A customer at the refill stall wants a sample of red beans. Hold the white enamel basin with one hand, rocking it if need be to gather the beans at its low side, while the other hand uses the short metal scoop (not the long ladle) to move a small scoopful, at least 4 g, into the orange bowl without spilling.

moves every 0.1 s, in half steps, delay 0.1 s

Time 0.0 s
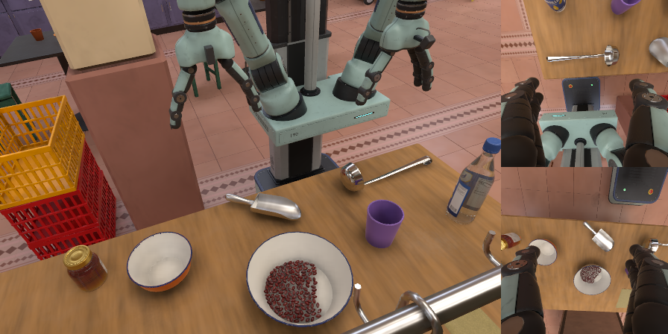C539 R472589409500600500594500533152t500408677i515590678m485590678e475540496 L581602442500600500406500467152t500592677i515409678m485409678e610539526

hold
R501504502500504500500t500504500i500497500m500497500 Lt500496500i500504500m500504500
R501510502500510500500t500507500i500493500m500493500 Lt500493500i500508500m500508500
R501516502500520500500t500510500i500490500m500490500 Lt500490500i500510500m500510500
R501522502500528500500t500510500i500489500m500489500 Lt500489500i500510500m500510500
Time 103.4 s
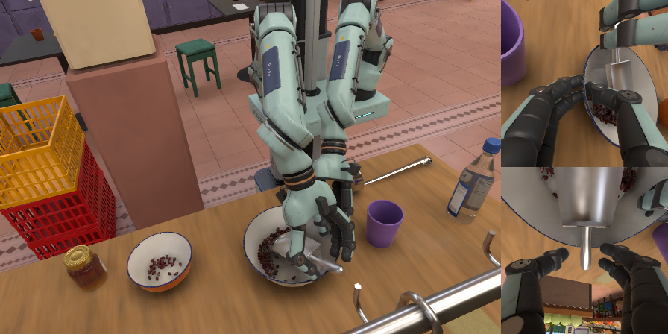C539 R525646349526589463579502562058t500459677i515540677m485539678e508562460 L532657379484570431419450468000t500510676i515492677m485491677e570570502

hold
Ri500508501
hold
R504504499500500500500i500505502
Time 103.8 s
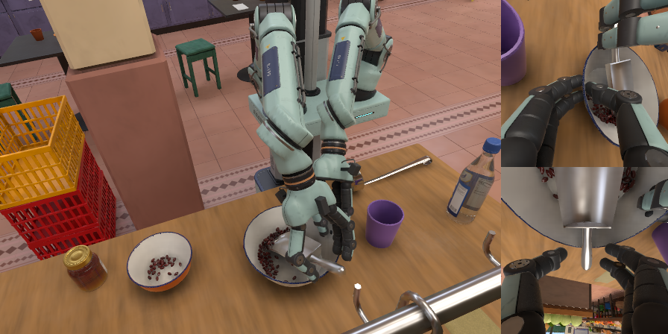C539 R525646349526589463579502562062t500458676i515545677m485540678e508563460 L532657379484570430419450468000t500510676i515491677m485491677e570570502

R503498500i500504502
R501490502i500503502
R500476503i500502502
R498464504i500496500
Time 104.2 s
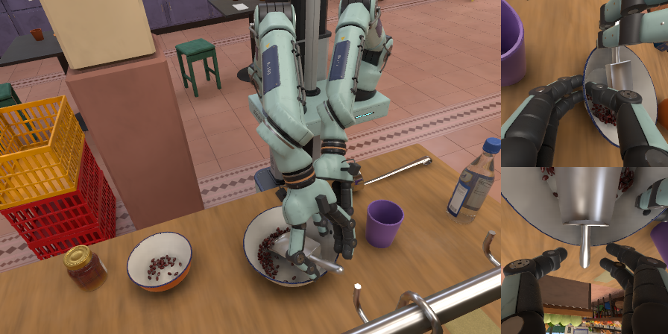C539 R525643349526589463579502562063t500458676i515548679m485540678e508562461 L532657379484570431419450468000t500511676i515492677m485491677e570570502

R493454507i500493499 L501500494498498501500
R485452511 L499500486498496501500
R473448517 L500500473500494500500
R460444524i500498500 L500500463500490500500
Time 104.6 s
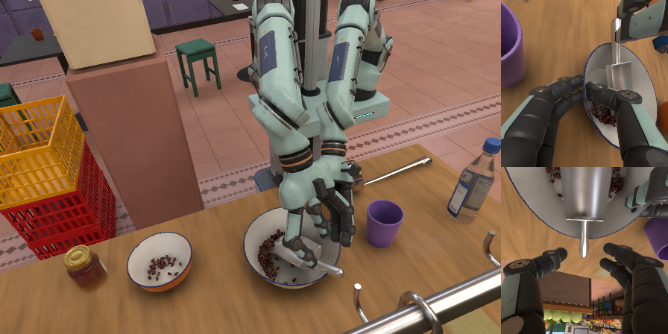C539 R522633351526589463579502562060t500458676i515542678m485540678e506557465 L532657376486570430420450466000t500510676i515492677m485491677e569573501

R453442527 L500500456500488503500
R449442529 L499500451498486501500
R456450524 L501500450498486501500
R467464519 L499500454498488501500t500476487i500519491m500519491
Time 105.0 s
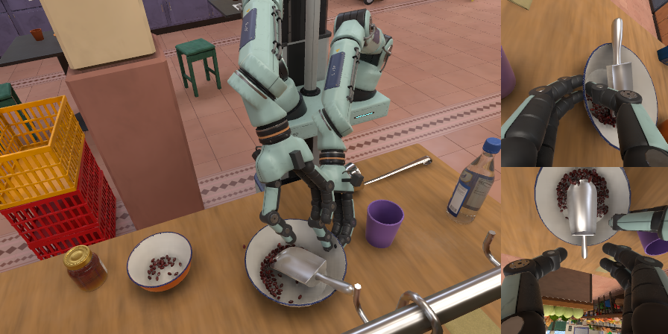C539 R512621357526589463579502562060t500458676i515541678m485540678e501551471 L532657366492570429424450459000t500510676i515492677m485491677e566584496

R481480511 L499500461498490501500t500489495i500509496m500509496
L499500471t500501500i500501500m500501500
R500498500 L498500484497496500500i500499500m500499500
hold
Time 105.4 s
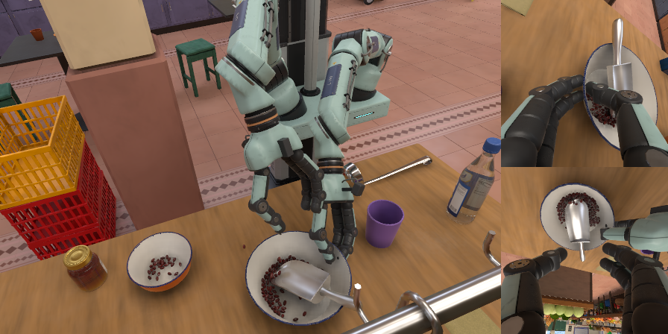C539 R510619358526589463579502562060t500458676i515541678m485540678e499550472 L532657360496570429426450455000t500513676i515491677m485490678e565594492

Lt500500499i500499500m500499500
Lt500501500i500498500m500499500
L502500499t500505500i500493500m500494500
Lt500511500i500489500m500489500
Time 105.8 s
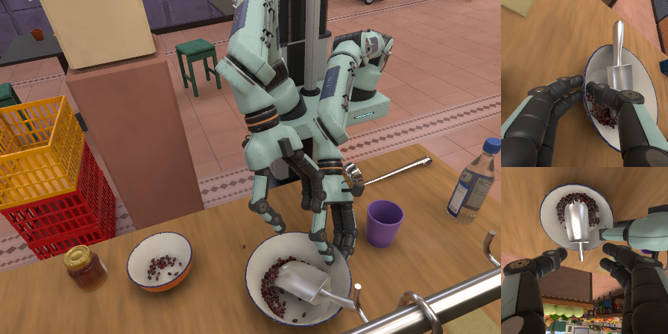C539 R510619358526589463579502562060t500458676i515541678m485540678e499550472 L532657359496570428426450455004t500515676i515489677m485487678e565595492

L502494503t500513500i500487501m500487500
L505486506t500513500i500487501m500488500
L510470510t500511500i500487500m500488500
L513460515t500511500i500487500m500489500
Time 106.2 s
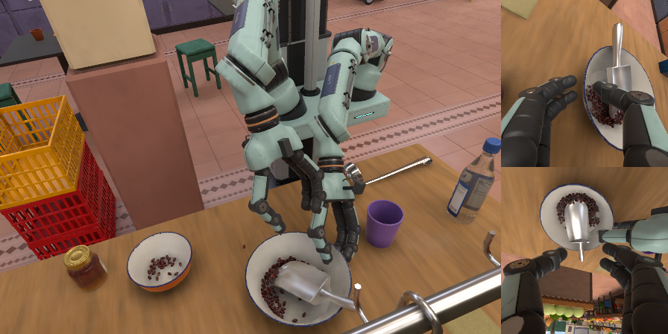C539 R510619358526589463579502562060t500458676i515541678m485540678e499550472 L533653361496570428426450455037t500531676i515472678m485471678e565591493

L516452518
L520450520
L523448525m500498500
L526446533
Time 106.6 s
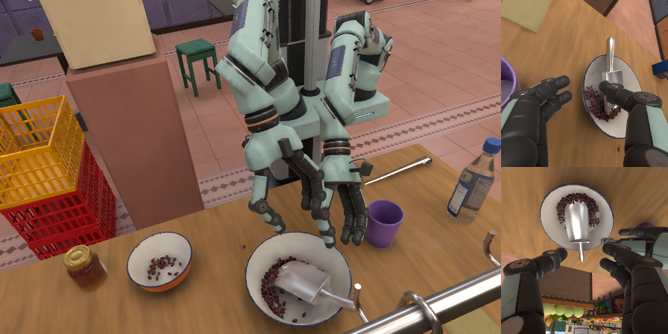C539 R510619358526589463579502562060t500458676i515541678m485540678e499550472 L537642366496569428426450455050t500537676i515465678m485465678e567579498

L529440541
L537438547
L536438550
L536440550
